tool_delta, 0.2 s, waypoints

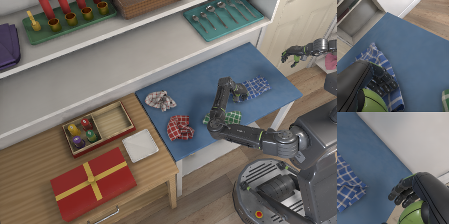R 646 1213 1101, 0 100 1, -67 -1 74, 40, tips 15 19 124, 21 74 125, 4 74 126, -12 75 121, -28 77 110. L 379 1386 971, 4 100 1, -95 4 -32, 38, tips 15 -20 124, 21 -73 125, 4 -74 125, -12 -74 121, -27 -76 110. Base. Camera 2206, -3 84 54, 100 4 0

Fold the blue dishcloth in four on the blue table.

R501501501500500501499t500500500i500500500m500500500r500500500l500500500 L500500505500500500499t500500500i500500500m500500500r500500500l500500500 B500500500
